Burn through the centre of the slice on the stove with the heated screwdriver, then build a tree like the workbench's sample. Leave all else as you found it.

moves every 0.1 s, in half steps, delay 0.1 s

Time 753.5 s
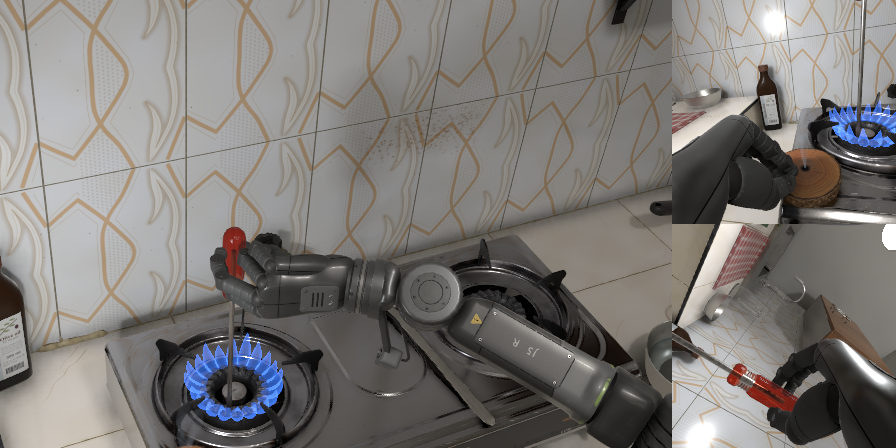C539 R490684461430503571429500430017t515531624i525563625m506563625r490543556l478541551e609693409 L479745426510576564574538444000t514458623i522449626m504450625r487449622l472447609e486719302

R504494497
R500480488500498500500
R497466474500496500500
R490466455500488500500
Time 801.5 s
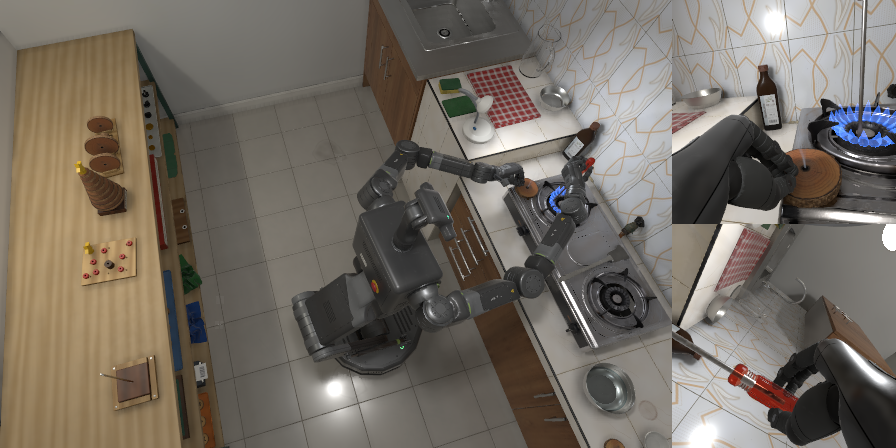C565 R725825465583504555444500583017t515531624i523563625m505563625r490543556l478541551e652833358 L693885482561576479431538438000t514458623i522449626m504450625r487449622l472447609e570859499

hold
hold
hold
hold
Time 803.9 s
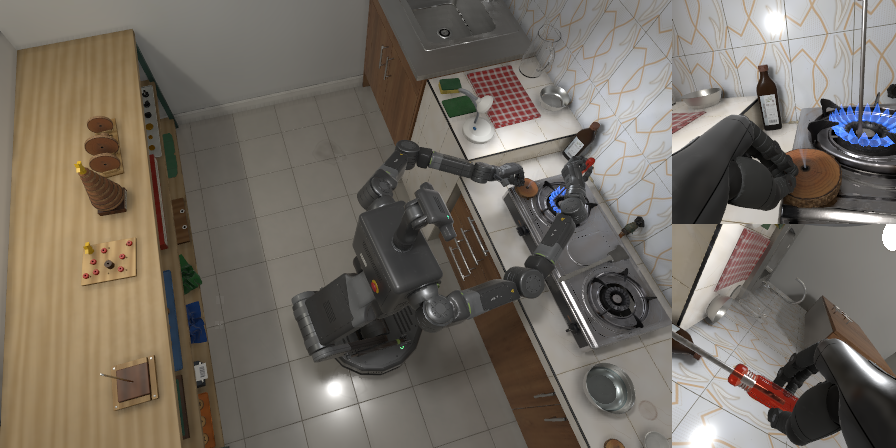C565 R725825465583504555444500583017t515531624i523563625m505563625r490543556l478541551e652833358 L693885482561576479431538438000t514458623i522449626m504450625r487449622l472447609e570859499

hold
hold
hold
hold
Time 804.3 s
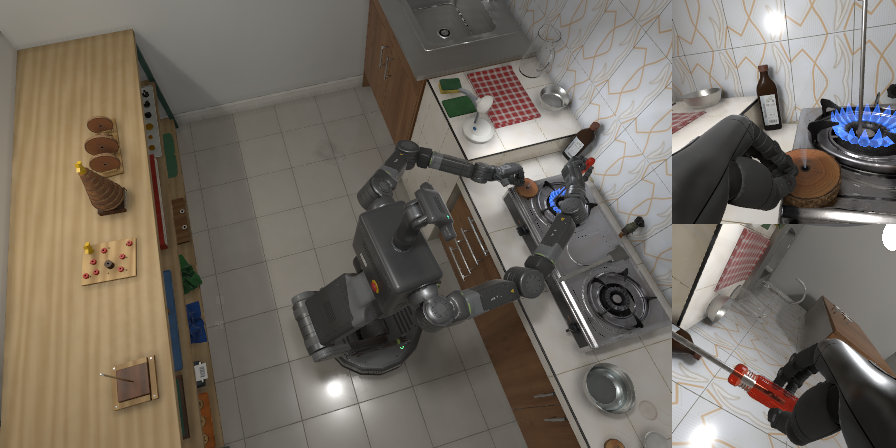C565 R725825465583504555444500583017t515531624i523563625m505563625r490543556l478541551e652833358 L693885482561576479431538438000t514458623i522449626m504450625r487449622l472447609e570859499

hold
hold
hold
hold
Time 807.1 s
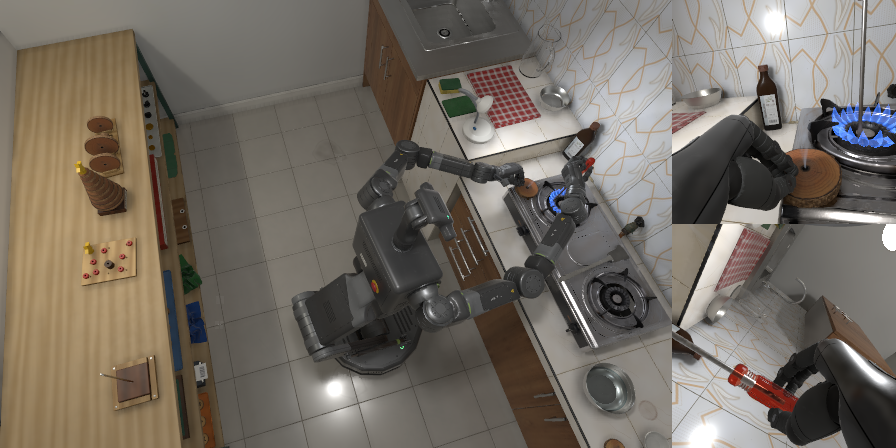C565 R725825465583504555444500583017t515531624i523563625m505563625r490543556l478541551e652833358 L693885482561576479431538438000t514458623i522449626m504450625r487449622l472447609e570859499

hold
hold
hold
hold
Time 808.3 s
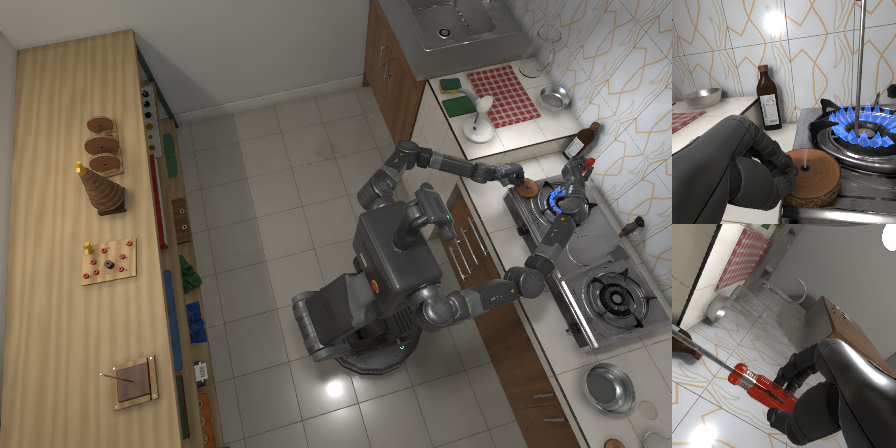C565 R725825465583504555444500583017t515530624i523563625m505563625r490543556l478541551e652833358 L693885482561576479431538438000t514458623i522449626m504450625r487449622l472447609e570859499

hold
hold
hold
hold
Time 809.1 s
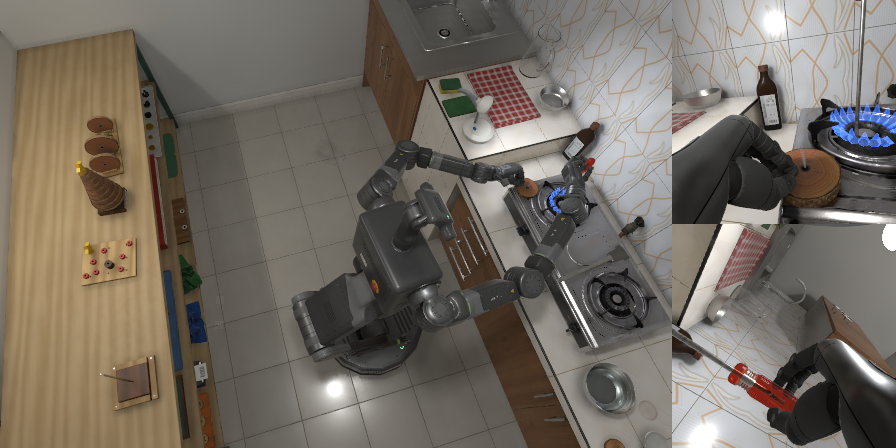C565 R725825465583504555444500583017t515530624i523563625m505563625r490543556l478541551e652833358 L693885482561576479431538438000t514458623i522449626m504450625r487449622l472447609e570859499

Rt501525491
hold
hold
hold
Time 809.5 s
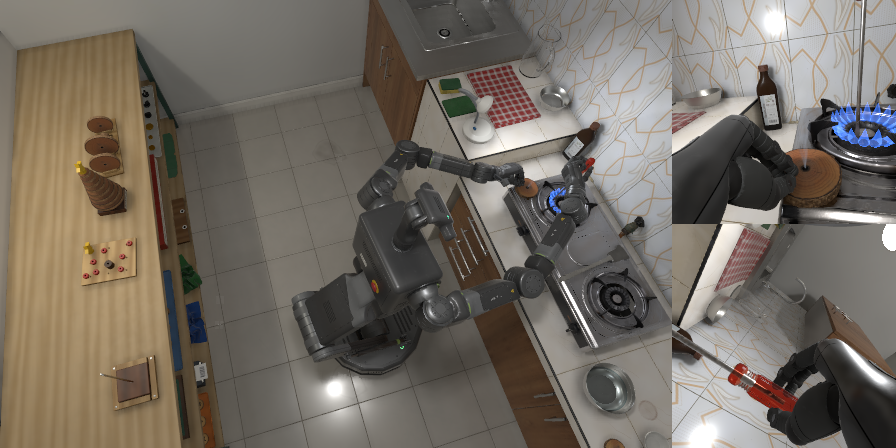C565 R725825465583504555444500583017t515530624i523563625m505563625r490543556l478541551e652833358 L693885482561576479431538438000t514458623i522449626m504450625r487449622l472447609e570859499

hold
hold
hold
hold
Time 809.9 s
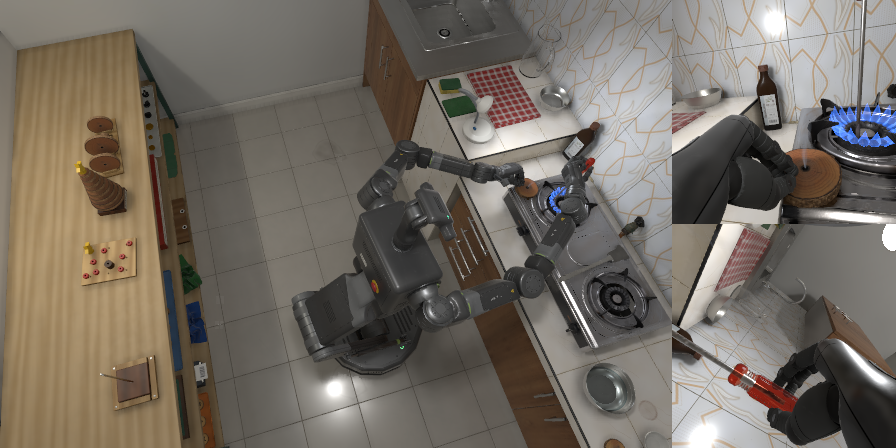C565 R725825465583504555444500583017t515530624i523563625m505563625r490543556l478541551e652833358 L693885482561576479431538438000t514458623i522449626m504450625r487449622l472447609e570859499

hold
hold
hold
hold
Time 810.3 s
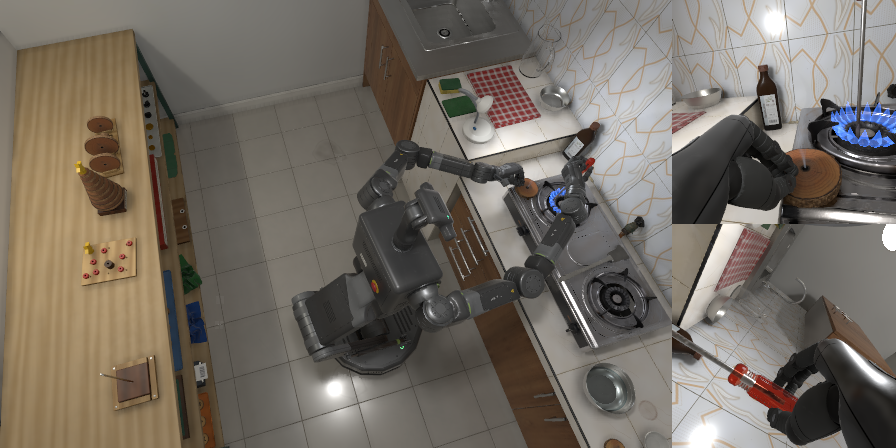C565 R725825465583504555444500583017t515530624i523563625m505563625r490543556l478541551e652833358 L693885482561576479431538438000t514458623i522449626m504450625r487449622l472447609e570859499

hold
hold
hold
hold
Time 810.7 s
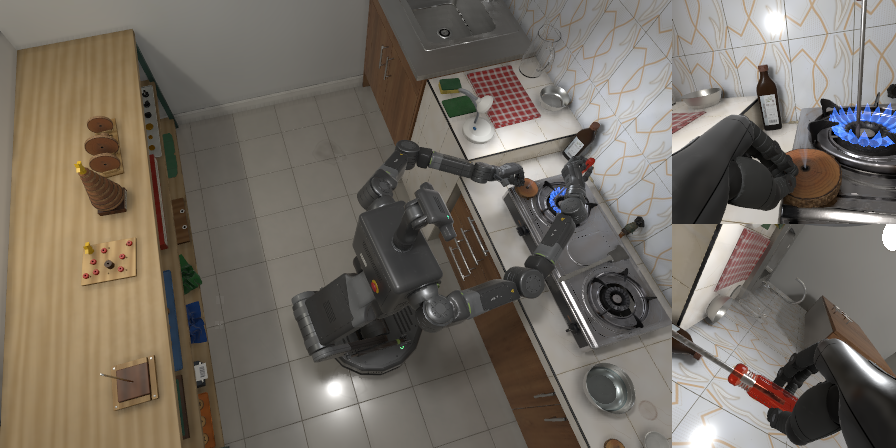C565 R725825465583504555444500583017t515530624i523563625m505563625r490543556l478541551e652833358 L693885482561576479431538438000t514458623i522449626m504450625r487449622l472447609e570859499

hold
hold
hold
hold
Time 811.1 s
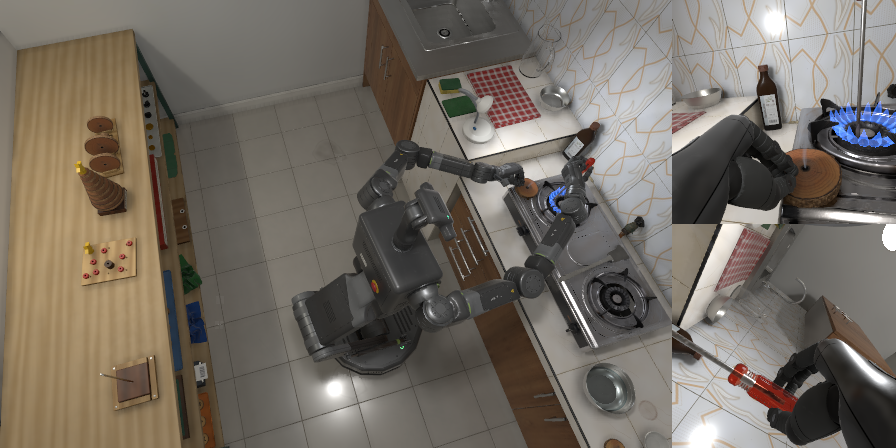C565 R725825465583504555444500583017t515530624i523563625m505563625r490543556l478541551e652833358 L693885482561576479431538438000t514458623i522449626m504450625r487449622l472447609e570859499

hold
hold
hold
hold
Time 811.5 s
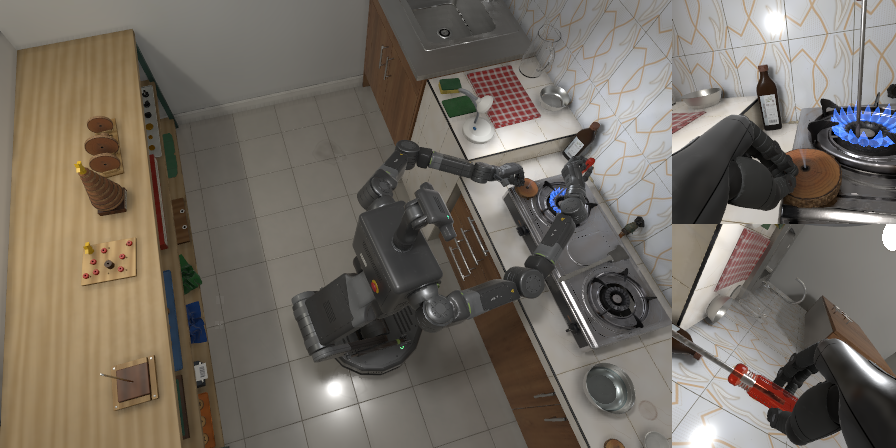C565 R725825465583504555444500583017t515530624i523563625m506563625r490543556l478541551e652833358 L693885482561576479431538438000t514458623i522449626m504450625r487449622l472447609e570859499

hold
hold
hold
hold
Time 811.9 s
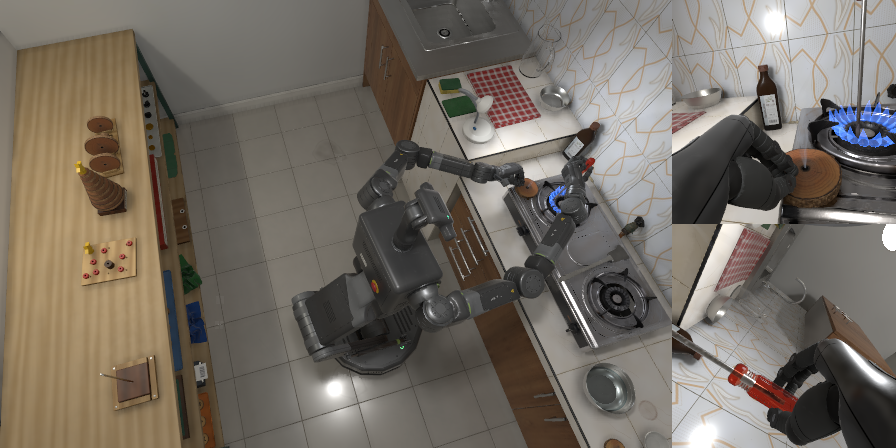C565 R725825465583504555444500583017t515530624i523563625m505563625r490543556l478541551e652833358 L693885482561576479431538438000t514458623i522449626m504450625r487449622l472447609e570859499

hold
hold
hold
hold
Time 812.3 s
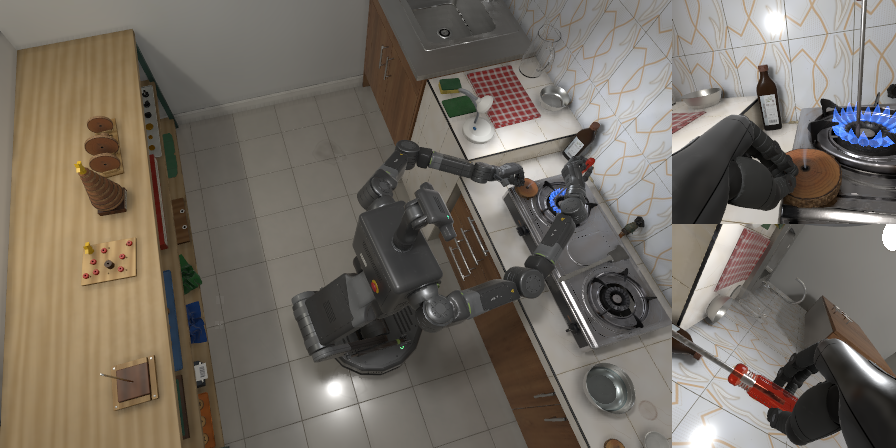C565 R725825465583504555444500583017t515530624i523563625m505563625r490543556l478541551e652833358 L693885482561576479431538438000t514458623i522449626m504450625r487449622l472447609e570859499

hold
hold
hold
hold
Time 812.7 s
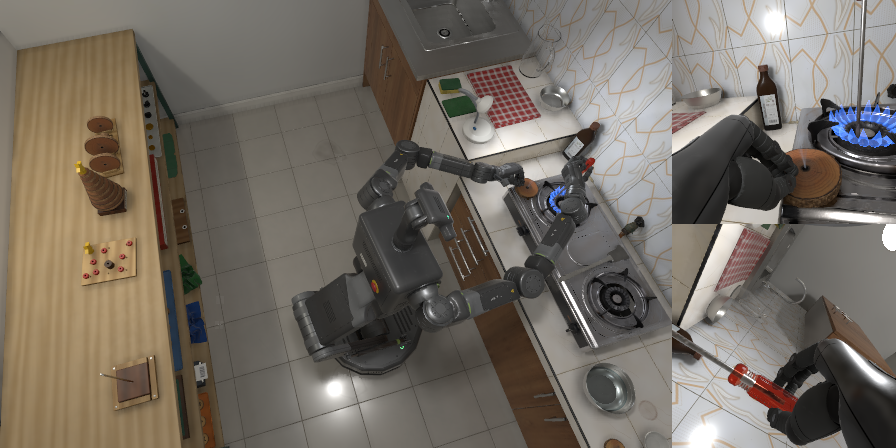C565 R725825465583504555444500583017t515530624i523563625m505563625r490543556l478541551e652833358 L693885482561576479431538438000t514458623i522449626m504450625r487449622l472447609e570859499

hold
hold
hold
hold
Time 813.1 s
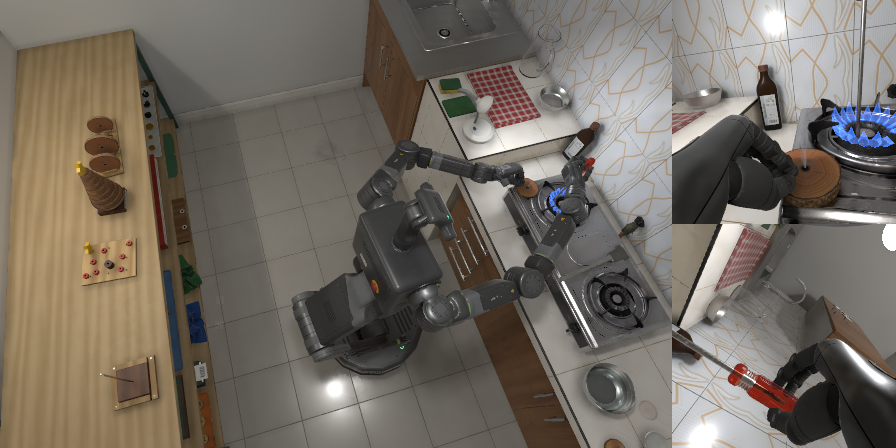C565 R725825465583504555444500583017t515530624i523563625m505563625r490543556l478541551e652833358 L693885482561576479431538438000t514458623i522449626m504450625r487449622l472447609e570859499

hold
hold
hold
hold
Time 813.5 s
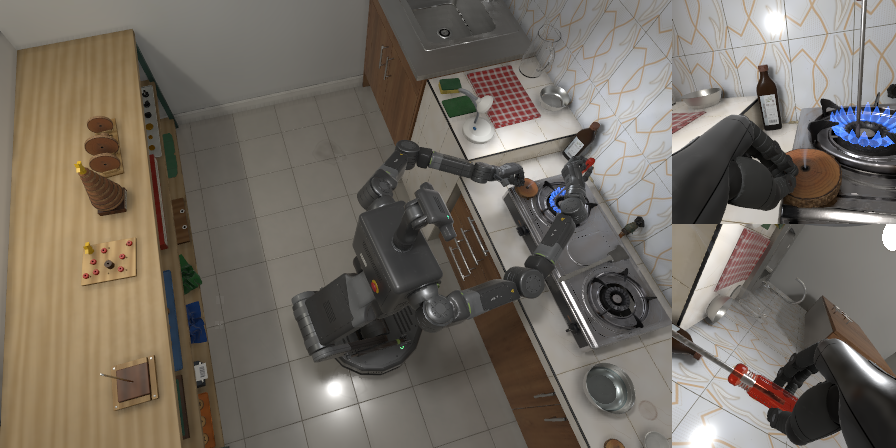C565 R725825465583504555444500583017t515530624i523563625m505563625r490543556l478541551e652833358 L693885482561576479431538438000t514458623i522449626m504450625r487449622l472447609e570859499

hold
Rt500525490i498488496m500488495
hold
hold
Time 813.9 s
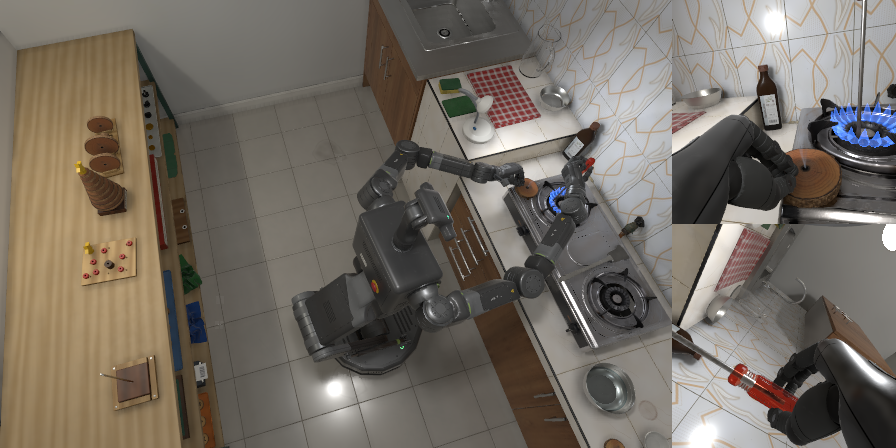C565 R725825465583504555444500583017t514531624i523563625m506563625r490543556l478541551e652833358 L693885482561576479431538438000t514458623i522449626m504450625r487449622l472447609e570859499

hold
hold
hold
hold
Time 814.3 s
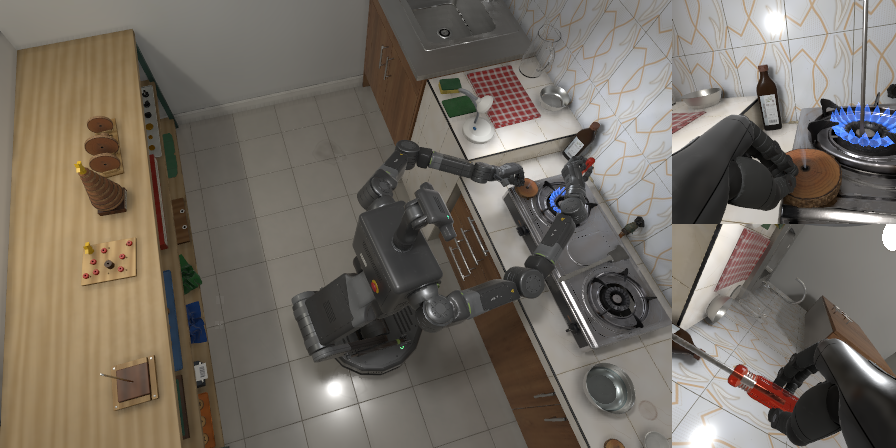C565 R725825465583504555444500583017t514531624i523563625m506563625r490543556l478541551e652833358 L693885482561576479431538438000t514458623i522449626m504450625r487449622l472447609e570859499

hold
hold
hold
hold
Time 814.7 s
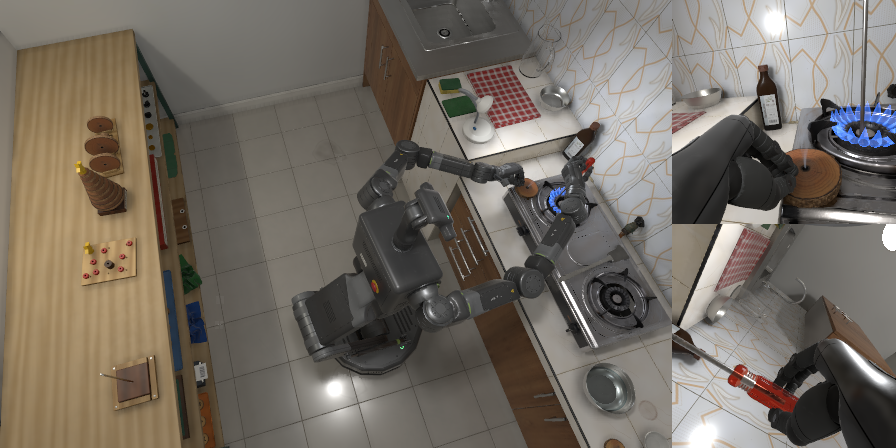C565 R725825465583504555444500583017t514531624i523563625m506563625r490543556l478541551e652833358 L693885482561576479431538438000t514458623i522449626m504450625r487449622l472447609e570859499

hold
hold
hold
hold
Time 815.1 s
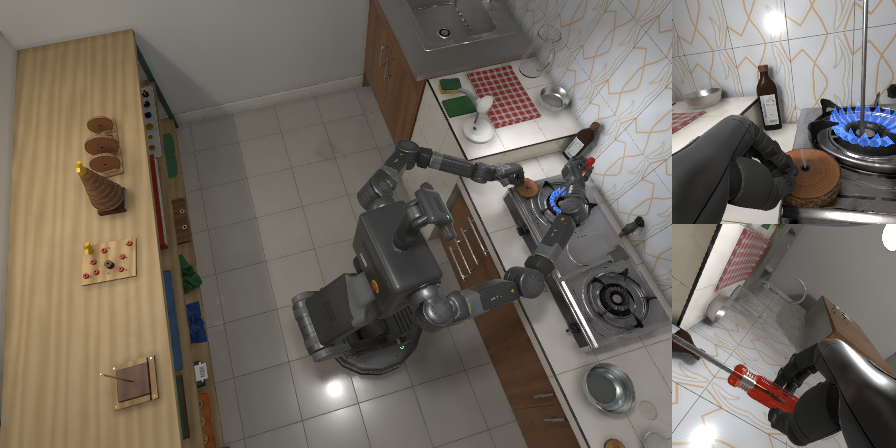C565 R725825465583504555444500583017t514531624i523563625m506563625r490543556l478541551e652833358 L693885482561576479431538438000t514458623i522449626m504450625r487449622l472447609e570859499

hold
Rt502525491
hold
hold
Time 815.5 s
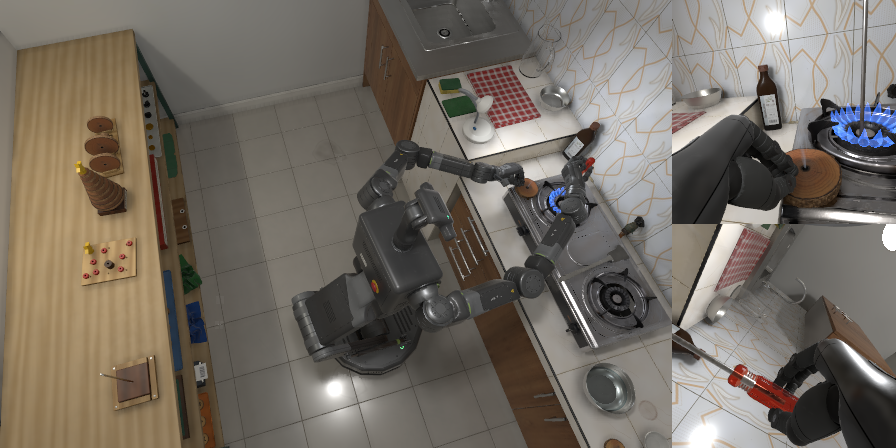C565 R725825465583504555444500583017t514531624i523563625m506563625r490543556l478541551e652833358 L693885482561576479431538438000t514458623i522449626m504450625r487449622l472447609e570859499

hold
hold
R488480502500498500500
R474466511500496500500
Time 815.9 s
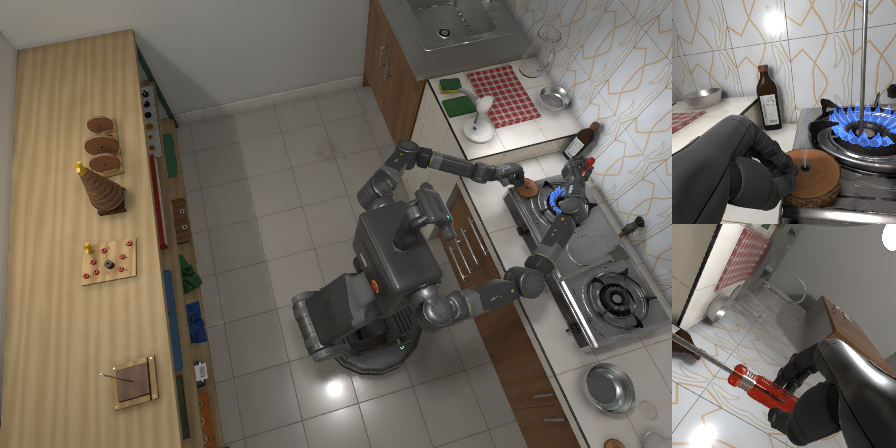C565 R725825465583504556444500583017t514531624i523563625m506563625r490543556l478541551e652833358 L693885482561576479431538438000t514458623i522449626m504450625r487449622l472447609e570859499

R458462518502488499500
R443476525503480501500
R434486530503474501500
R431494533503472501500
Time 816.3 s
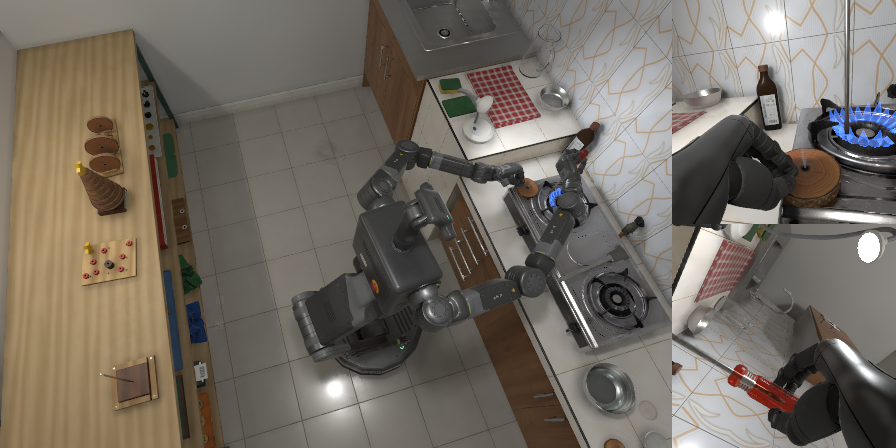C565 R715819470577504564436499577017t514531624i523563625m506563625r490543556l478541551e652831358 L693885482561576479431538438000t514458623i522449626m504450625r487449622l472447609e570859499

R437502531504474501500
R445508526504478501500
R461514517502486499500
R476516510
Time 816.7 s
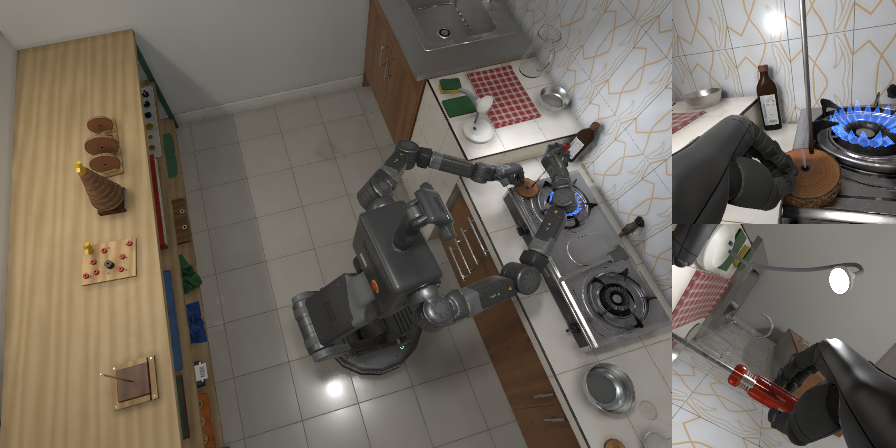C565 R702820478564502577423498564017t514531624i523563625m506563625r490543556l478541551e650835362 L693885482561576479431538438000t514458623i522449626m504450625r487449622l472447609e570859499

R487510504500498500500
hold
hold
hold
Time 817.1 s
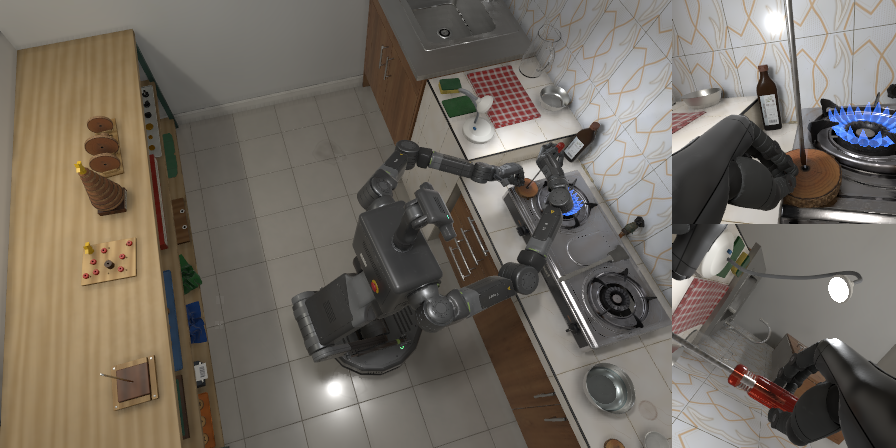C565 R700822479563502577423498563017t514531624i523563625m506563625r490543556l478541551e650837363 L693885482561576479431538438000t514458623i522449626m504450625r487449622l472447609e570859499

hold
hold
R501498496
hold
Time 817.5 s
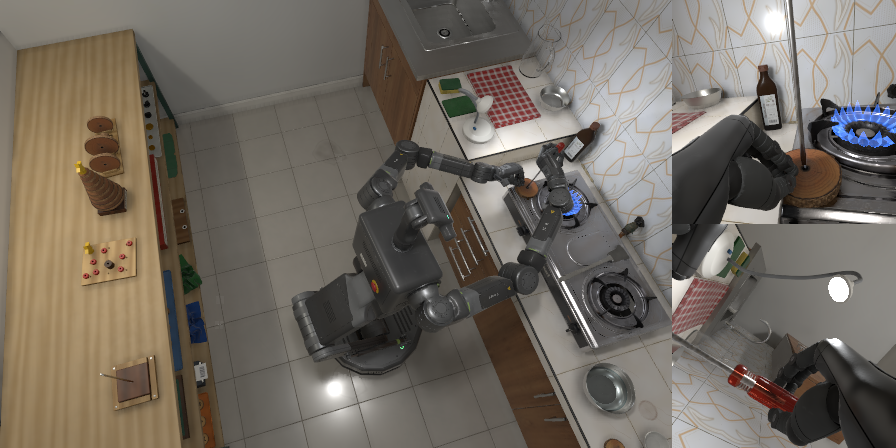C565 R700822479563503577423498563017t514531624i523563625m506563625r490543556l478541551e650837363 L693885482561576479431538438000t514458623i522449626m504450625r487449622l472447609e570859499

hold
R499496496t503525490m500487494
hold
hold
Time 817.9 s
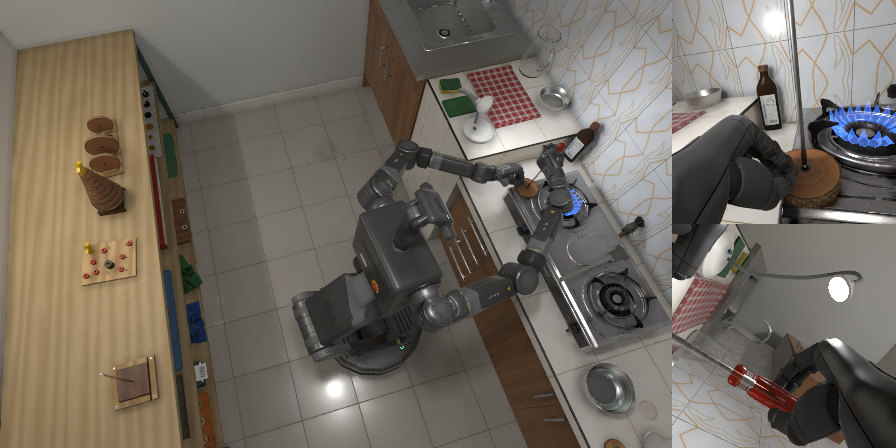C565 R701822479563503577423498563017t515531624i523563625m507563625r490543556l478541551e650837363 L693885482561576479431538438000t514458623i522449626m504450625r487449622l472447609e570859499

R501500497
R501502497
R499506498
R499506496
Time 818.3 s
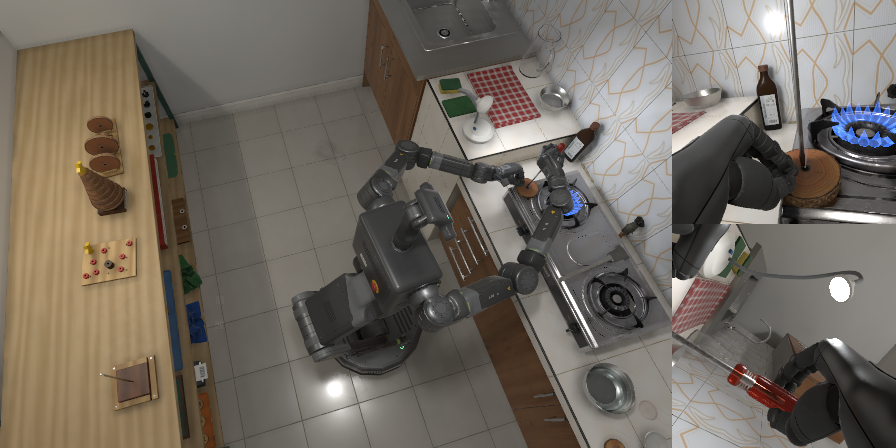C565 R701823479563503577423498563017t515531624i523563625m507563625r490543556l478541551e650837363 L693885482561576479431538438000t514458623i522449626m504450625r487449622l472447609e570859499

R499508496
R499508496
hold
hold
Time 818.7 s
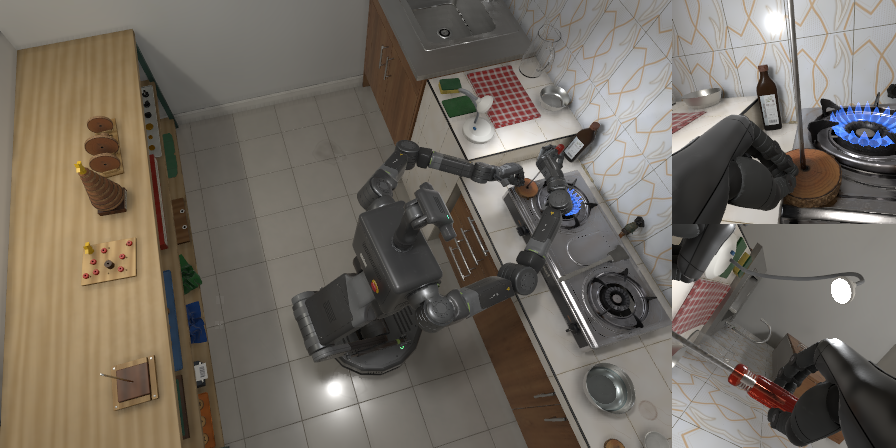C565 R701824479563502577423498563017t515531624i523563625m507563625r490543556l478541551e650838363 L692885482561576479431538438000t514458623i522449626m504450625r487449622l472447609e570859499

hold
R499498498
R499492498
R499488498
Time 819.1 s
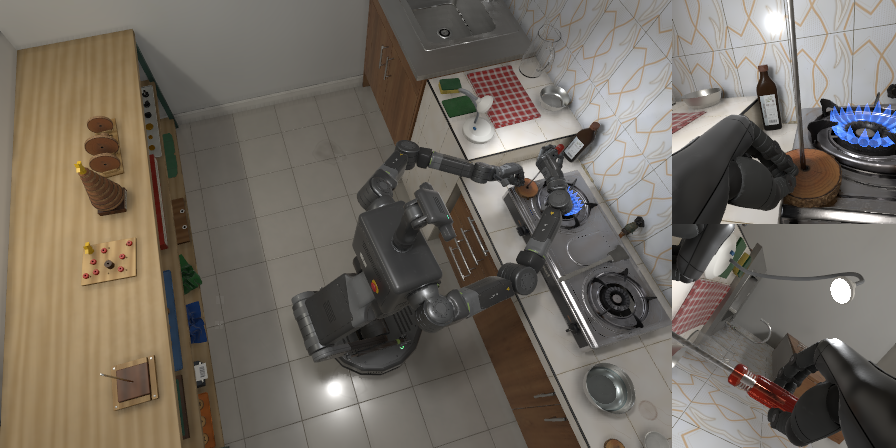C565 R701824479563502577423498563017t515531624i523563625m507563625r490543556l478541551e649838363 L693885482561576479431538438000t514458623i522449626m504450625r487449622l472447609e570859499

R499486496
R499490496
R499494496
hold
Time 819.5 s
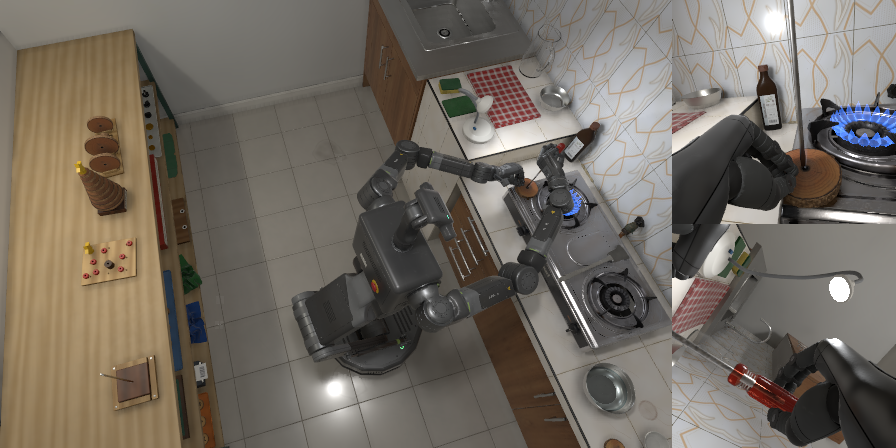C565 R701822479563503577423498563017t515531624i523563625m507563625r490543556l478541551e650837363 L693885482561576479431538438000t514458623i522449626m504450625r487449622l472447609e570859499

hold
Rt502525491i499489497
hold
hold
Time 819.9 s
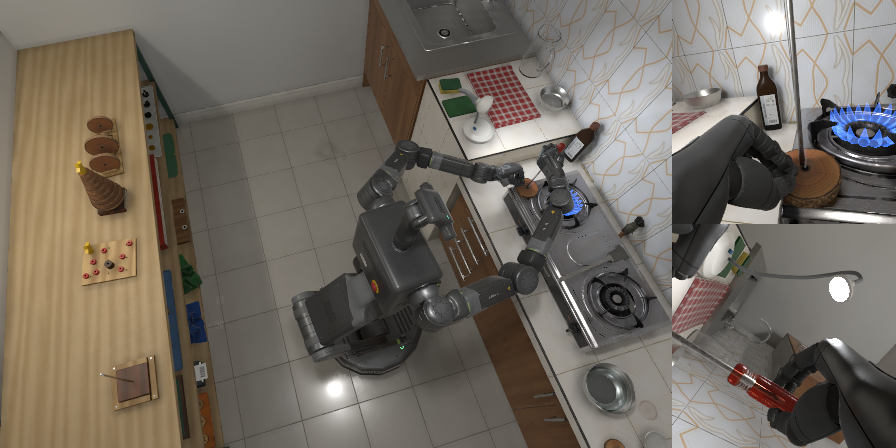C565 R701822479563503577423498563017t515531624i523563625m507563625r490543556l478541551e650837363 L693885482561576479431538438000t514458623i522449626m504450625r487449622l472447609e570859499

R503498495
R504500492
R502504493
R501508496
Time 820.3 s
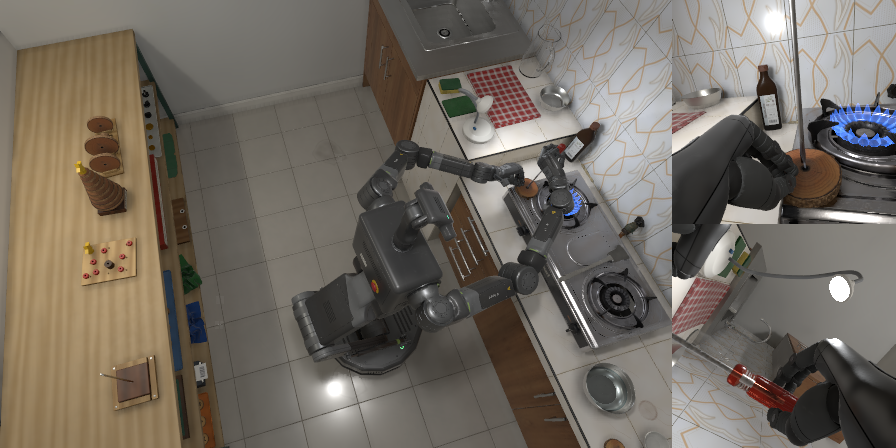C565 R701823478563503577423498563017t515530624i524563625m507563625r490543556l478541551e650837363 L693885482561576479431538438000t514458623i522449626m504450625r487449622l472447609e570859499

R499510498
R497508499
R499508496
hold
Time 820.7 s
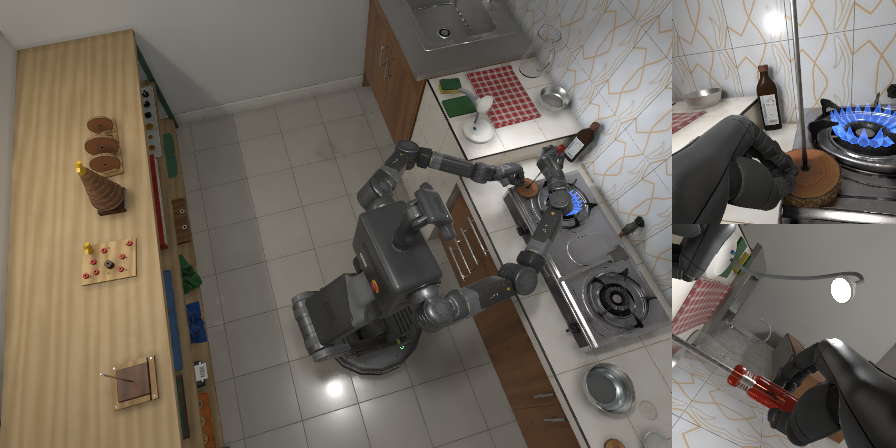C565 R701824478563502577423497563017t515530624i524563625m507563625r490543556l478541551e650838363 L692885482561576479431538438000t514458623i522449626m504450625r487449622l472447609e570859499

hold
hold
R499498498
R499492498
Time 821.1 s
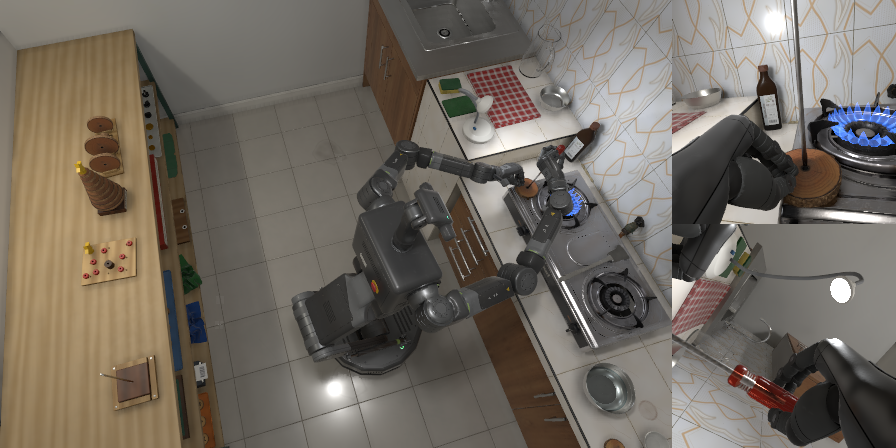C565 R701824478563502577423497563017t515530624i524563625m507563625r490543556l478541551e650838363 L692885482561576479431538438000t514458623i522449626m504450625r487449622l472447609e570859499

R501488497t504525490
R501486496
hold
hold
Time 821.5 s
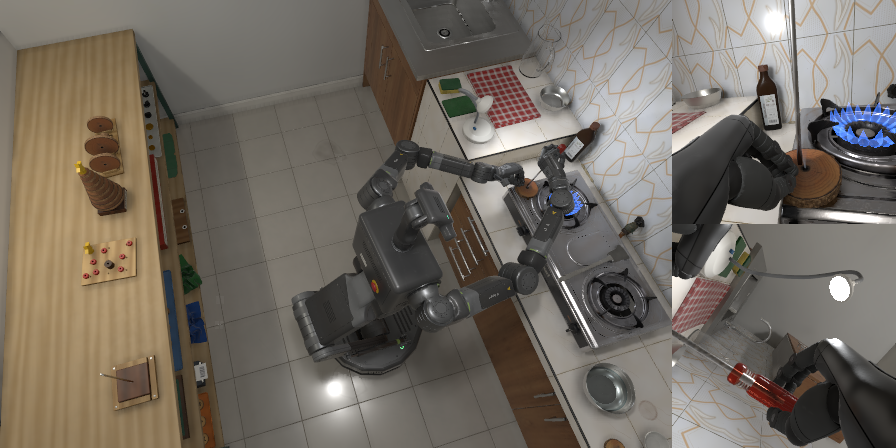C565 R702822478563503577423498563017t516531624i524563626m507563625r490543556l478541551e650837362 L693885482561576479431538438000t514458623i522449626m504450625r487449622l472447609e570859499

hold
R501498491
R504500486
R504504488
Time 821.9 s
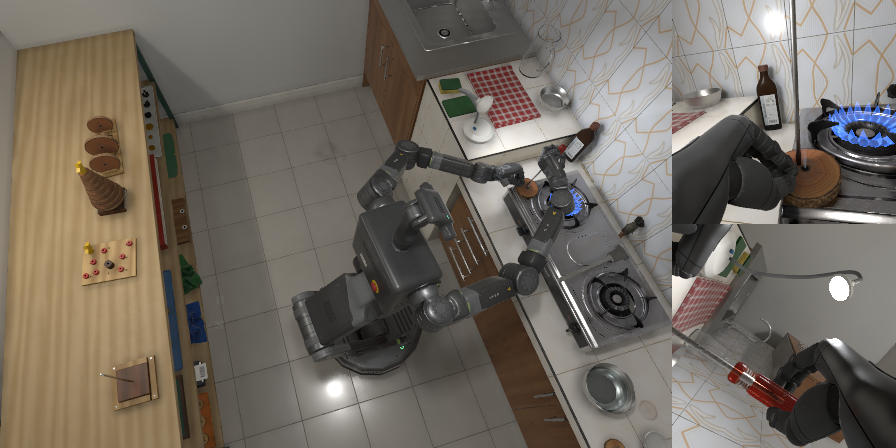C565 R702823477563503577423498563017t517531624i524563626m507563625r490543556l478541551e650837362 L693885482561576479431538438000t514458623i522449626m504450625r487449622l472447609e570859499

R500506494t501525491i498488496
R499508496
R499508498
hold
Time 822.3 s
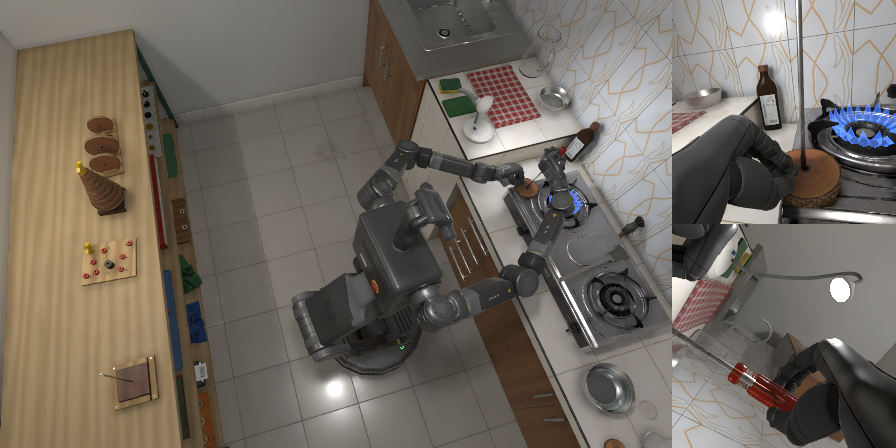C565 R702824476563502577423498563017t516531624i523563626m507563625r490543556l478541551e650838361 L692885482561576479431538438000t514458623i522449626m504450625r487449622l472447609e570859499

R499506498
hold
hold
R499498498
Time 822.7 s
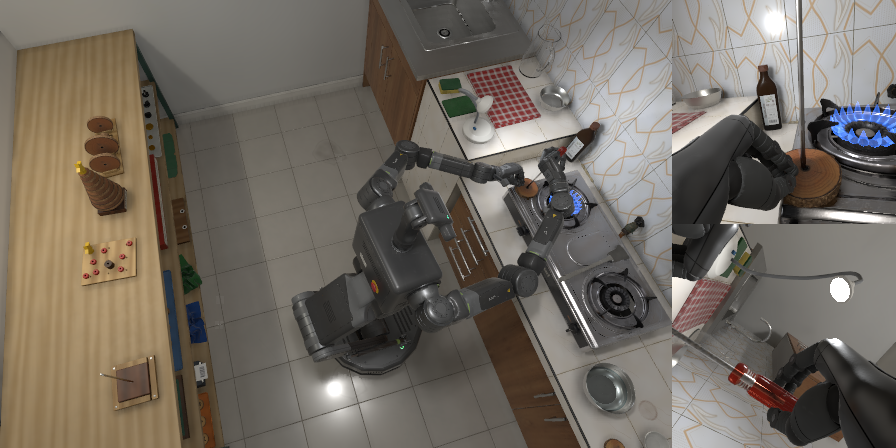C565 R702824476563502577423497563017t515531624i523563626m507563625r490543556l478541551e650838361 L692885482561576479431538438000t514458623i522449626m504450625r487449622l472447609e570859499

R499492498
R499488498
R499486496
hold
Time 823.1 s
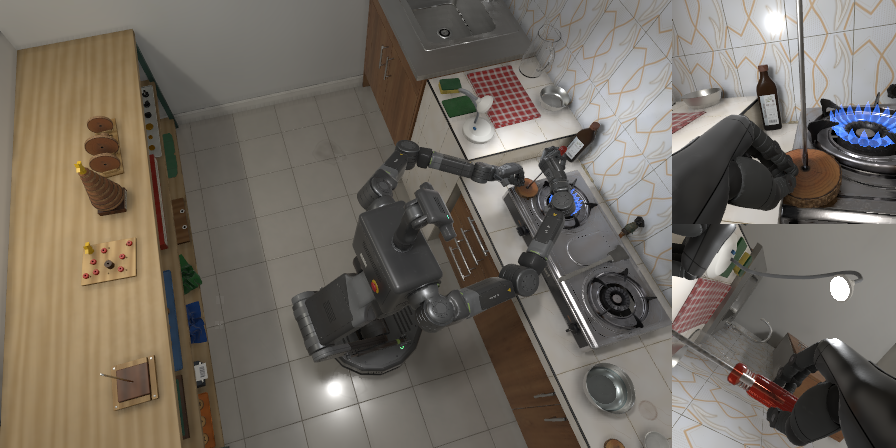C565 R703823477563503577423498563017t516531624i524563626m507563625r490543556l478541551e650837361 L693885482561576479431538438000t514458623i522449626m504450625r487449622l472447609e570859499

R499494496
hold
hold
hold
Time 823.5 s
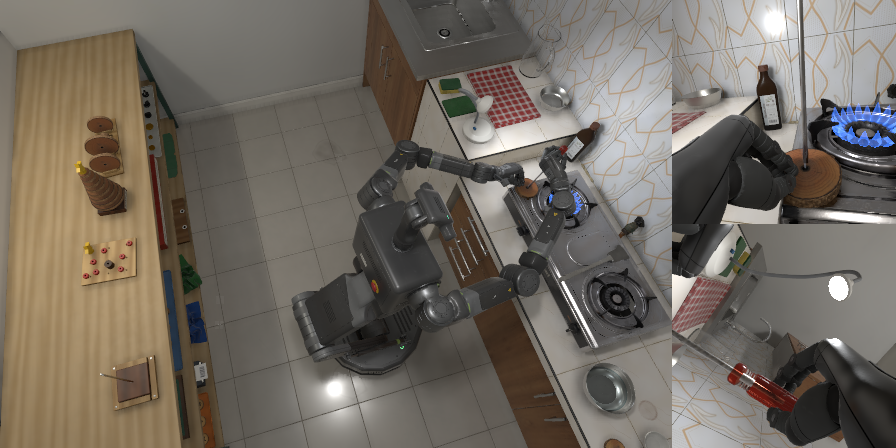C565 R703822476563503577423498563017t516531624i524563626m507563625r490543556l478541551e650837361 L693885482561576479431538438000t514458623i522449626m504450625r487449622l472447609e570859499

R495500497
R493502498
R495504497
R497506497
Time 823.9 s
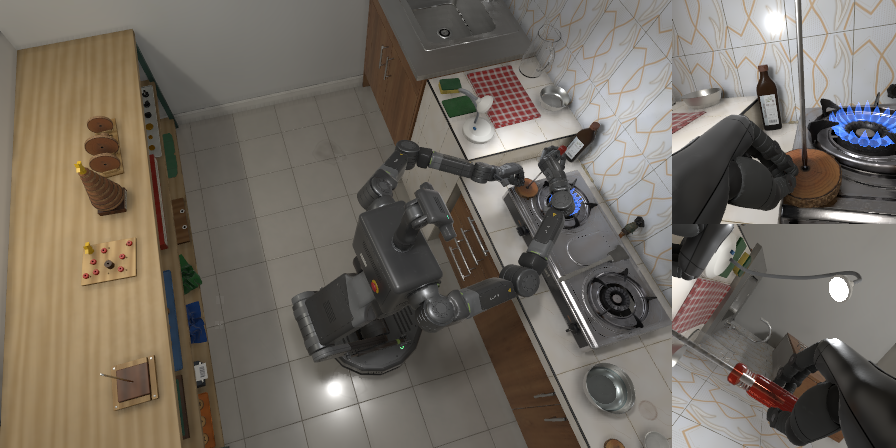C565 R702823477563503577423498563017t516531624i524563626m507563625r490543556l478541551e650838361 L693885482561576479431538438000t514458623i522449626m504450625r487449622l472447609e570859499

R499508496
R499508496
R499504496
hold
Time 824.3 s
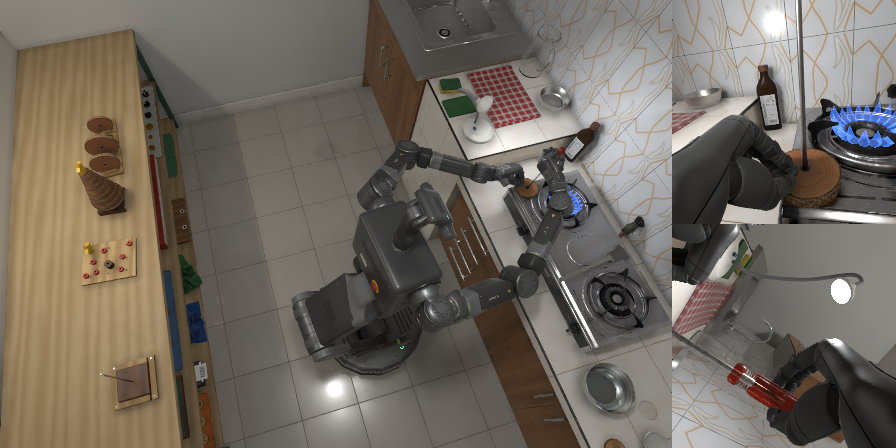C565 R702825477563503577423498563017t516531624i524563626m507563625r490543556l478541551e650839361 L693885482561576479431538438000t514458623i522449626m504450625r487449622l472447609e570859499

hold
R499502496
R499506496
R499508498
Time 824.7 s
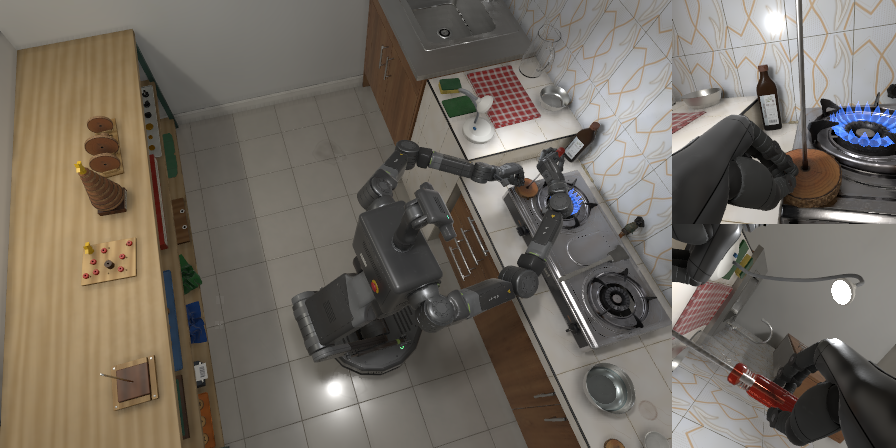C565 R702826476563503577423498563017t516531624i524563626m507563625r490543556l478541551e650839360 L693885482561576479431538438000t514458623i522449626m504450625r487449622l472447609e570859499

R499508498
hold
R499508498
R499508498
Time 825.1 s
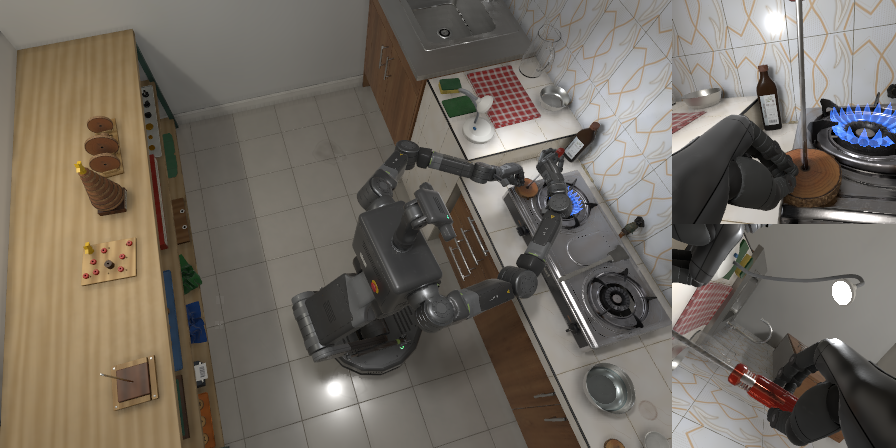C565 R702826476563502577423497563017t515531624i523563626m507563625r490543556l478541551e650840361 L692885482561576479431538438000t514458623i522449626m504449625r487449622l472447609e570859499

hold
hold
hold
hold
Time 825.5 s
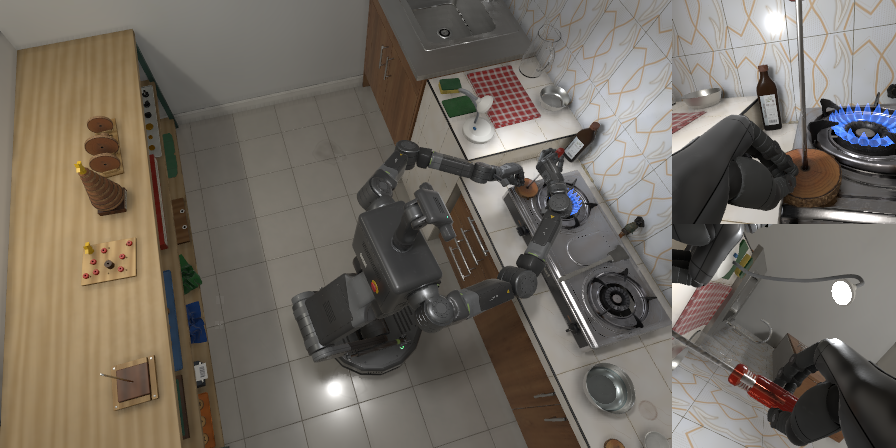C565 R702826476563502577423497563017t515531624i523563626m507563625r490543556l478541551e650840361 L692885482561576479431538438000t514458623i522449626m504450625r487449622l472447609e570859499

hold
hold
hold
hold
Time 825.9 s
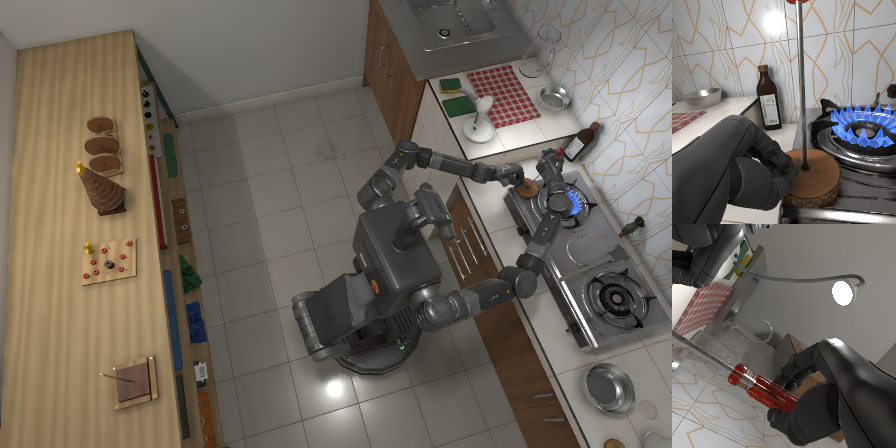C565 R702827476563502577423497563017t515531624i523563626m507563625r490543556l478541551e650840361 L693885482561576479431538438000t514458623i522449626m504450625r487449622l472447609e570859499

hold
hold
hold
R499506498
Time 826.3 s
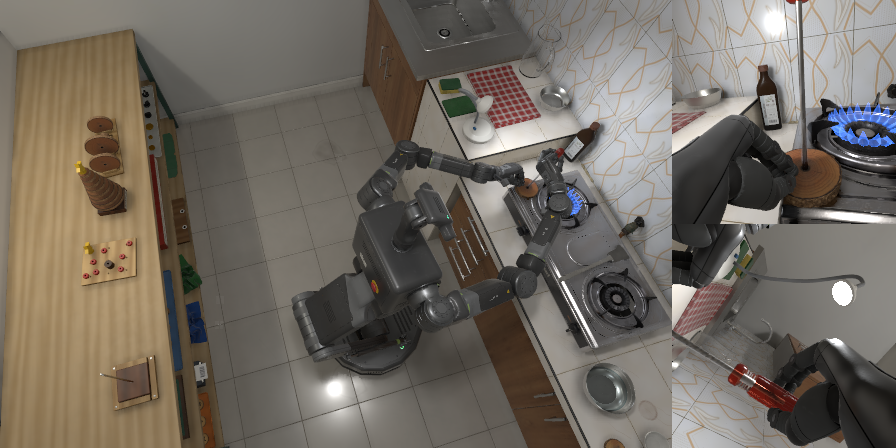C565 R702827476563502577423497563017t515531624i523563626m507563625r490543556l478541551e650840361 L693885482561576479431538438000t514458623i522449626m504450625r487449622l472447609e570859499

R499508498
hold
hold
hold
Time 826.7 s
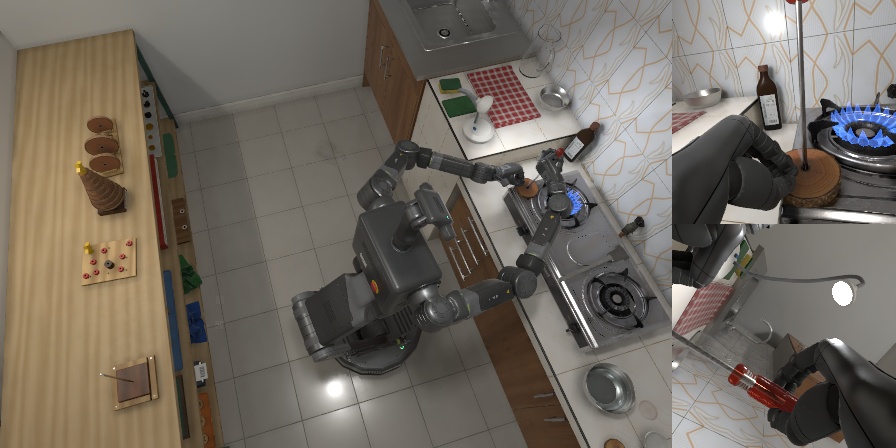C565 R701827476563502577423497563017t515531624i523563626m507563625r490543556l478541551e650840361 L692885482561576479431538438000t514458623i522449626m504450625r487449622l472447609e570859499

hold
hold
hold
hold
